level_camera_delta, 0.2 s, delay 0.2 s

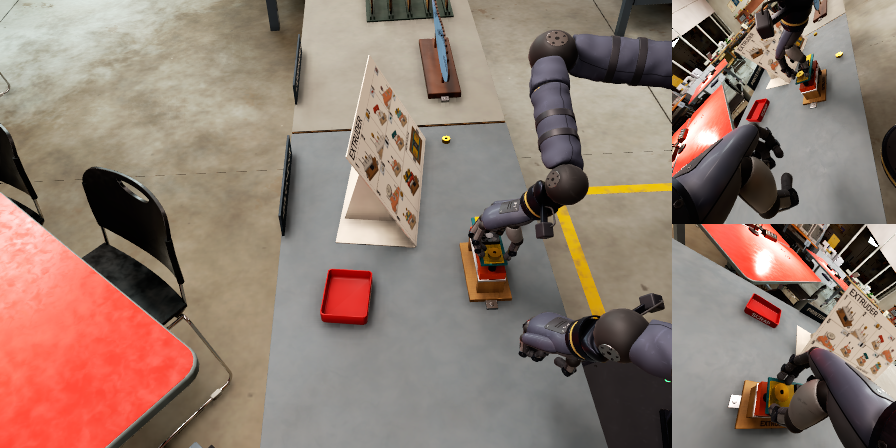R 256 955 873, 0 100 0, -93 0 38, 35, tips 15 22 124, 23 72 125, 7 72 125, -10 40 66, -22 39 60. L 290 922 594, 0 100 0, 57 0 -82, 13, tips 18 -27 106, 17 -67 107, 6 -44 74, -10 -40 66, -22 -39 60. Base. Camera 1923, -5 70 71, 100 7 0

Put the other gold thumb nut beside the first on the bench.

R499501501500498500489t500505500i500494500m500494500l500500500 L500500500500500500501t500500500i501500500m500500500r500500500l500500500 B500500500
